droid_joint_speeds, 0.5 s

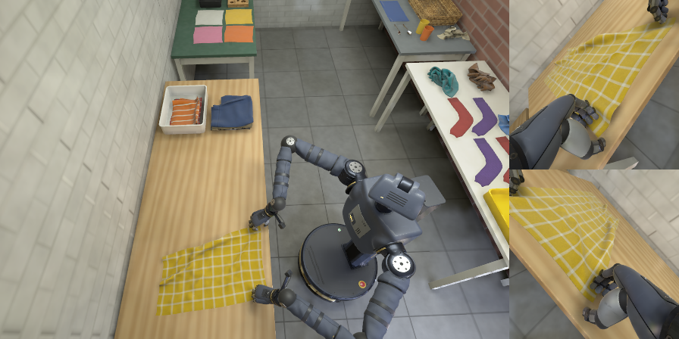R joints 96 46 -110 114 54 -62 76, 538 -158 22, -5 0 -100, 100 8 -5, 35, tips 15 22 125, 21 72 125, 4 73 126, -13 72 122, -28 74 110. L joints 79 46 -86 95 70 -54 21, 599 165 17, -4 3 -100, -85 53 5, 35, tips 15 -22 125, 22 -72 125, 3 -71 125, -13 -72 122, -27 -74 110. Torso joints 587. Base. Camera 679 336 1423, -12 -52 -85, -97 23 -1

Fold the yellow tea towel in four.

[-0.05, -0.06, 0.01, -0.03, -0.06, -0.09, 0.18, 0.64, 0.000, 0.000, 0.000, 0.000, 0.000, 0.000, 0.000, -0.003, -0.002, 0.000, 0.000, 0.000, 0.000, 0.000, 0.000, 0.00, 0.00, 0.00, 0.00, 0.00, 0.00, 0.00, 0.63, 0.000, 0.000, 0.000, -0.002, 0.001, 0.000, 0.000, 0.000, 0.000, 0.000, 0.000, 0.000, 0.000, 0.000, 0.000, 0.000, 0.000, 0.000, 0.000]
